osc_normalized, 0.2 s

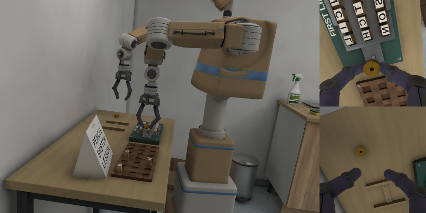R 455 -277 126, -1 0 -100, -89 46 1, 36, tips 0 -27 146, 0 26 147. L 316 44 76, 0 0 -100, -93 37 0, 19, tips 0 17 145, 0 -19 146. Base. Camera 377 1202 443, -9 -97 -23, -99 7 11

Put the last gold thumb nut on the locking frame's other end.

[0.101, -0.068, -0.184, 0.010, 0.000, 0.259, 0.42, 0.000, 0.000, 0.000, 0.000, 0.000, 0.000, 0.000, 0.000, 0.000, 0.000, 0.000, 0.000, 0.93, 0.000, 0.000, 0.000, 0.000, 0.000, 0.000, 0.000, 0.000, 0.000]
